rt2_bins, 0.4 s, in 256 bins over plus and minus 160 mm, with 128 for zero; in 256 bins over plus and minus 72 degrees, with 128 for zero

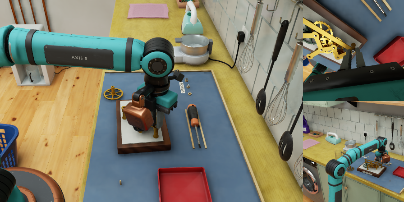R 697 -51 106, 0 0 -100, 79 -62 0, 14. Camera 654 -714 694, 3 79 -61, 100 -4 1

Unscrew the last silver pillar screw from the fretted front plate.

0 127 128 128 128 128 132 240
